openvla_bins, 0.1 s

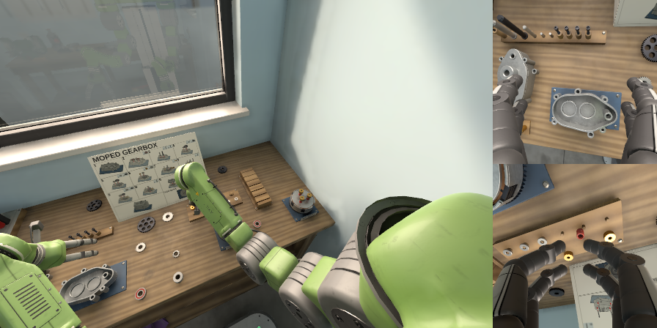R -180 157 809, -3 47 88, -100 5 -6, 22, tips 18 -19 147, 18 19 147, -18 19 146, -18 -19 146. L -554 282 574, -30 41 86, 89 -20 40, 126, tips 18 74 147, 18 -74 147, -18 -74 147, -18 74 147. Base. Camera 774, 0 -70 -72

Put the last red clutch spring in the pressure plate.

126 130 133 127 139 139 44 128 128 128 128 128 128 128 128 128 128 128 128 128 128 128 128 128 128 255 128 128 128 128 128 128 128 128 128 128 128 128 128 128 128
